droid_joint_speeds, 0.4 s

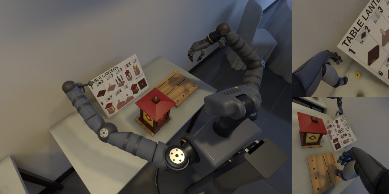R joints 110 60 -71 96 114 -88 -10, 481 -250 1144, 0 0 -100, 57 82 0, 20, tips 15 30 124, 21 64 126, 4 65 125, -12 65 121, -27 67 109. L joints 91 40 -61 34 79 -72 -22, 726 453 986, 0 -1 -100, -98 21 0, 51, tips 15 -14 124, 23 -80 126, 6 -80 126, -10 -40 66, -22 -39 60. Torso joints 589. Base. Camera -34 435 1795, 52 -32 -79, -53 -85 0

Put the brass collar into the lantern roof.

[0.01, -0.01, 0.00, -0.01, 0.00, -0.01, 0.00, 0.80, 0.000, 0.000, 0.000, 0.000, 0.000, 0.000, 0.000, 0.000, 0.000, 0.000, 0.000, 0.000, 0.000, 0.000, 0.000, -0.48, 0.16, -0.07, 0.39, -0.12, 0.46, 0.49, 0.46, 0.000, 0.000, 0.000, 0.000, 0.000, 0.000, 0.000, 0.000, 0.000, 0.000, 0.000, 0.000, 0.000, 0.000, 0.000, -0.005, 0.000, 0.000, 0.000]
